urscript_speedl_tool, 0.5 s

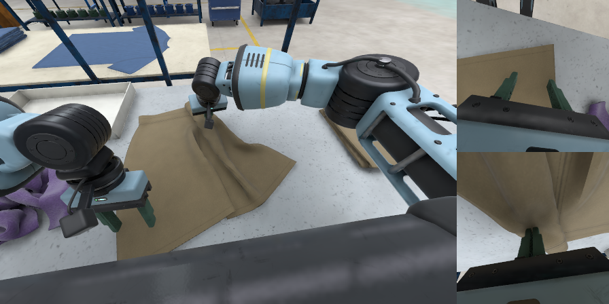R -76 389 438, -14 90 40, -95 -1 -30, 3. L -200 349 63, 4 94 -35, -99 0 -13, 61. Base. Head -8 55. Camera 410, 0 82 57, 100 0 0

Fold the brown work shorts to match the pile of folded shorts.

speedl(in_tool([-0.007, -0.088, 0.003, 0.03, 0.00, 0.06]), a=5) # right
rq_move(241) # right
speedl(in_tool([0.000, 0.000, 0.000, 0.00, 0.00, 0.00]), a=5) # left
rq_move(114) # left
set_base([0.000, 0.000, 0.000])
set_head([0.00, 0.00])
